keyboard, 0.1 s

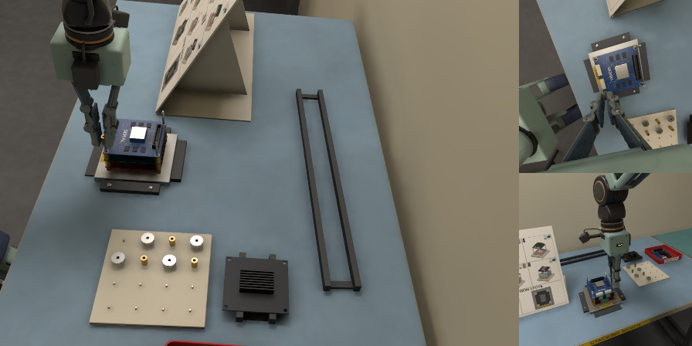R -203 576 601, -4 100 -1, 100 4 -1, 8. Base. Camera 675, 7 73 68, 100 -9 0

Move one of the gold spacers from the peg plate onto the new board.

> f2 x8
